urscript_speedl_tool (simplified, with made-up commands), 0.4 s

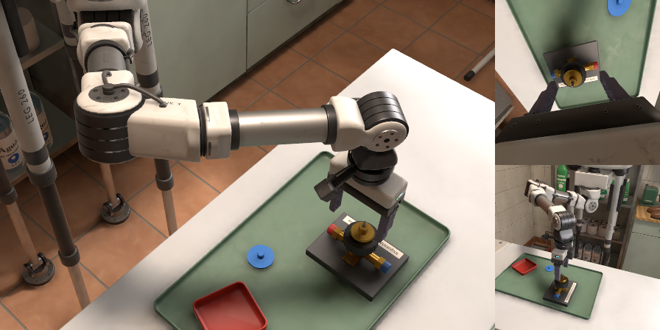R 186 895 649, 0 100 0, -75 0 67, 80. Camera 1010, 1 76 65, 100 -1 0

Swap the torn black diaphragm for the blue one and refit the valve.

speedl(in_tool([-0.011, -0.020, 0.055, 0.00, 0.00, 0.85]), a=5)
rq_move(93)
